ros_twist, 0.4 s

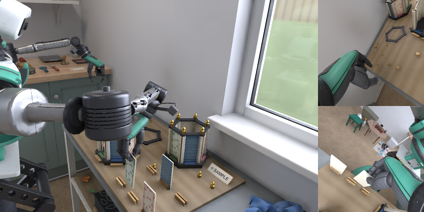R 390 -240 176, -2 -2 -100, -97 -23 2, 0, tips 16 41 123, 21 56 123, 4 53 123, -10 40 66, -21 39 59. L 471 422 238, -1 0 -100, -88 48 1, 20, tips 15 -22 124, 15 -72 125, 6 -43 74, -9 -40 66, -22 -39 59. Base. Camera 119 -873 637, 46 80 -38, 87 -48 4

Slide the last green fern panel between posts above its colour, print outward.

right_twist: {linear: {x: -0.012, y: 0.173, z: 0.134}, angular: {x: 0.01, y: 0.02, z: 0.00}}
right_gripper: {position: 0.000}
right_thumb: {thumb_x: 0.000, thumb_y: 0.000, thumb_z: 0.000}
right_index: {index_x: 0.000, index_y: 0.000, index_z: 0.000}
right_middle: {middle_x: 0.000, middle_y: 0.000, middle_z: 0.000}
right_ring: {ring_x: 0.000, ring_y: 0.000, ring_z: 0.000}
right_little: {little_x: 0.000, little_y: 0.000, little_z: 0.000}
left_twist: {linear: {x: 0.000, y: 0.000, z: 0.000}, angular: {x: 0.00, y: 0.00, z: 0.00}}
left_gripper: {position: 0.020}
left_thumb: {thumb_x: 0.000, thumb_y: 0.000, thumb_z: 0.000}
left_index: {index_x: 0.000, index_y: 0.000, index_z: 0.000}
left_middle: {middle_x: 0.000, middle_y: 0.000, middle_z: 0.000}
left_ring: {ring_x: 0.000, ring_y: 0.000, ring_z: 0.000}
left_little: {little_x: 0.000, little_y: 0.000, little_z: 0.000}
cmd_vel: {linear: {x: 0.000, y: 0.000}, angular: {z: 0.000}}
